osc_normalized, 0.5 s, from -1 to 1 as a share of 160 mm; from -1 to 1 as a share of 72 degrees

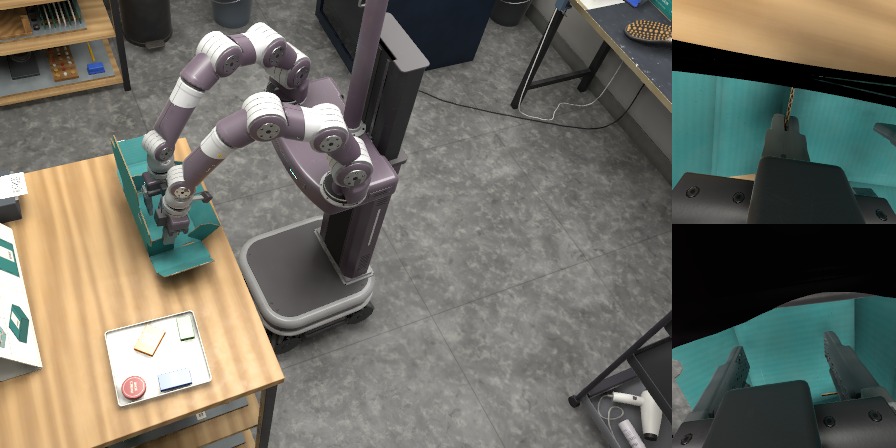R 491 -15 847, 1 8 -100, 100 -1 1, 80. L 523 102 862, 21 0 -98, -2 -100 0, 2. Base. Camera 768 1115 2400, -36 -47 -81, -88 45 13

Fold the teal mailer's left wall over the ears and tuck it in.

[-0.284, -0.345, 0.317, -0.056, -0.071, -0.006, -0.99, -0.001, -0.002, 0.001, 0.000, 0.000, 0.000, 0.92, 0.000, 0.000, 0.000]
